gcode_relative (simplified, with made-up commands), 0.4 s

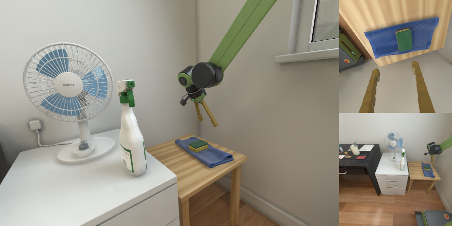R 780 10 183, -6 -42 -91, 99 -12 0, 95. Camera 264 587 422, 81 -54 -23, -57 -82 -6

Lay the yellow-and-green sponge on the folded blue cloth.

M2
